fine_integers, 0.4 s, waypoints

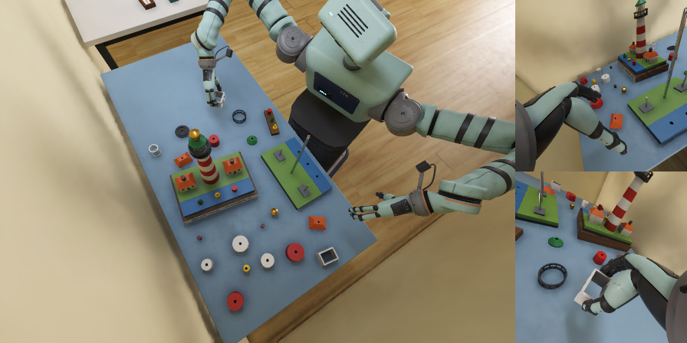R 430 -345 87, -12 22 -97, 88 48 0, 49, tips 13 7 104, 18 68 105, 3 69 105. L 464 295 201, -13 -41 -90, -96 30 0, 81, tips 13 10 103, 18 -89 104, 3 -90 105. Base. Camera 814 159 819, -32 -23 -92, -66 75 5
42993,-34502,8715,-14866,-25078,-1932,4896,1269,703,10448,1773,6828,10538,344,6891,10518,46426,29527,20117,16351,-22180,3734,8060,1269,1034,10330,1781,-8904,10426,344,-8953,10525,0,0,0

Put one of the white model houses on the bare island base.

43063,-19810,11335,-10231,-26917,-1360,3451,1351,2396,10267,1741,5683,10420,358,6283,10427,46478,29556,20068,16349,-22171,3734,8060,1268,1034,10330,1783,-8904,10426,344,-8953,10525,-1,-4,1
